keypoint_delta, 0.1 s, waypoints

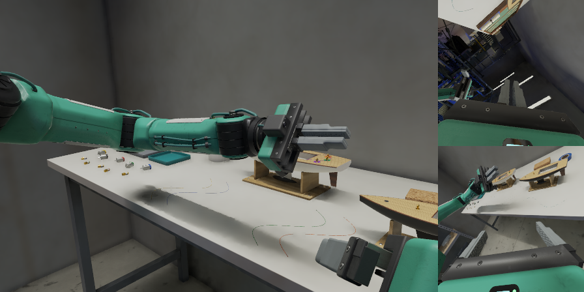R 133 178 232, -1 43 90, 89 42 -19, 110. L 177 126 513, 72 -11 -68, 42 -71 56, 8. Camera 1153, -1 25 97, 100 4 0

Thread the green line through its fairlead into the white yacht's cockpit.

R500500500501500500501499500 L502488499452495454460516470
